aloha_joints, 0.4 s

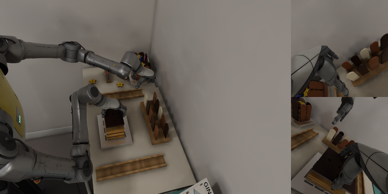R joints 27 4 -57 107 -12 -106 72, 519 40 161, 0 0 -100, 98 -20 0, 93, tips 10 -4 134, 25 104 135, 7 105 135, -11 105 132. L joints 52 31 -53 86 33 -68 48, 763 110 211, 0 0 -100, -98 20 0, 73, tips 9 10 133, 16 -111 135, 7 -47 80, -11 -43 75. Torso joints 928. Base. Camera 314 -623 1105, 34 56 -75, 90 -44 8
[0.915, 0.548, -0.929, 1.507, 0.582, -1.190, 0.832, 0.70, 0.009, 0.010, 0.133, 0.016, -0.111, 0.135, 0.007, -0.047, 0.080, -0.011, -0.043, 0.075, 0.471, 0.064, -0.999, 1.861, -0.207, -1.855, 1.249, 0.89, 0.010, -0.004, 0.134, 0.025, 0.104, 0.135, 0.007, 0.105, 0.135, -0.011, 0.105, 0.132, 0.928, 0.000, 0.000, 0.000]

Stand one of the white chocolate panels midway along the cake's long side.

[0.901, 0.538, -0.936, 1.487, 0.567, -1.167, 0.831, 0.53, 0.011, -0.004, 0.134, 0.016, -0.099, 0.135, 0.007, -0.047, 0.080, -0.011, -0.044, 0.071, 0.461, 0.073, -1.022, 1.848, -0.236, -1.834, 1.262, 0.75, 0.011, 0.035, 0.134, 0.024, 0.083, 0.137, 0.006, 0.095, 0.135, -0.011, 0.099, 0.132, 0.928, 0.000, 0.000, 0.000]
